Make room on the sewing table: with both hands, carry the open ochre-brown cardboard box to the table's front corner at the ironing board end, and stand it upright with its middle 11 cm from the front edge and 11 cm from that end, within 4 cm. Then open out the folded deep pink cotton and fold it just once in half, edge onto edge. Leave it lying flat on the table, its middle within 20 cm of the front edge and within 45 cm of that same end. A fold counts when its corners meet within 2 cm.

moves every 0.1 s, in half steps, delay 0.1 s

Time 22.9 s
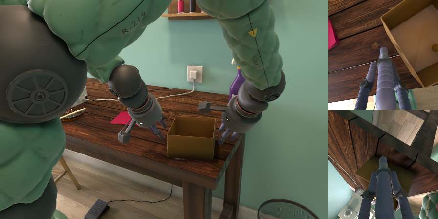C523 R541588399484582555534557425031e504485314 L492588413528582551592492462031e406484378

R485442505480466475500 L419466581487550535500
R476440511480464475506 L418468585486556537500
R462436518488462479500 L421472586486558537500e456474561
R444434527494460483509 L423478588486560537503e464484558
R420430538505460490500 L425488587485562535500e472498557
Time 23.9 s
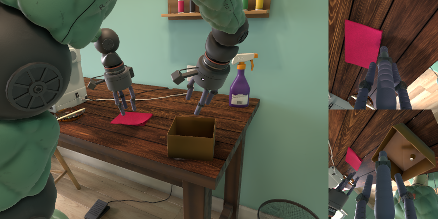C523 R520565410476586545575546452060e493476314 L463582446512598517540511409035e389479399

R369442561537468520500 L452520562483550519500
R378444557535470519500 L457518558485546516500
R400454547530476517500 L463514545488536513500
R425464534524482513500 L473510536493526509500
R452476520516488509500 L482504521496516506500
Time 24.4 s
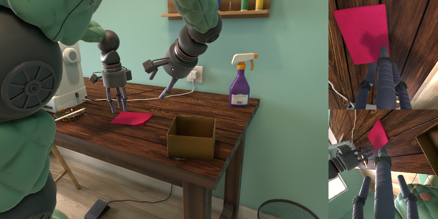C523 R495554422456570556576562482068e490474314 L454586458503600502507502400035e390486408

R476486509508494505503
R489494504503498503503
R496496501501500502503 L497498499501502502500
R497498499500500500503
R499498498500500500503
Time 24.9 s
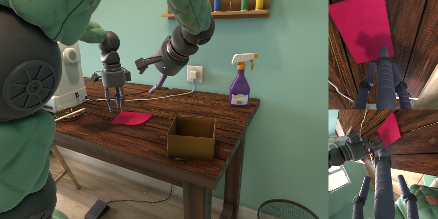C523 R489551424451564558574566489069e489475315 L452587461500600500500500400035e391488410

hold
hold
R497496499
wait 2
L496514501
L495532504
L493542505
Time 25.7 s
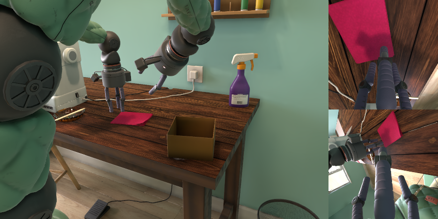C523 R489551424451564558574566489071e489475315 L452588461500600500499500400035e391488411

L495542504500502500500
L497536503
L498530501
L497520499
hold
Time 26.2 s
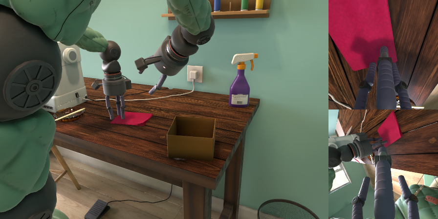C523 R489551424451564558574566489071e489475315 L451596462500600500499500400035e392492414

hold
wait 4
L500498500
L500500500
hold
L497500499
